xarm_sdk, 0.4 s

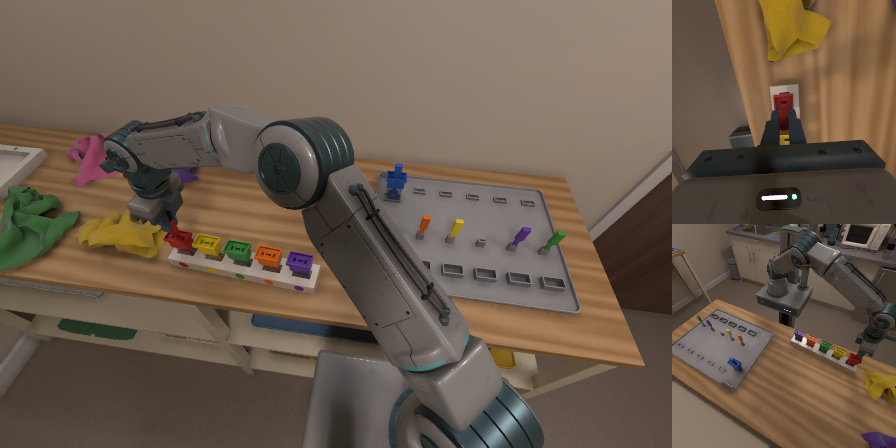R 375 600 1006, -1 16 -99, 100 -7 -2, 11. Base. Camera -2 161 1573, 60 9 -79, 15 -99 0
arm.set_servo_cartesian([375.1, 600.4, 1005.8, -178.9, -9.0, 85.8])
arm.set_gripper_position(85)
base.move(0.0, 0.0, 0.0)

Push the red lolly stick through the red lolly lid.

arm.set_servo_cartesian([374.2, 600.1, 987.4, -178.9, -9.1, 85.8])
arm.set_gripper_position(1)
base.move(0.2, 0.0, 0.0)
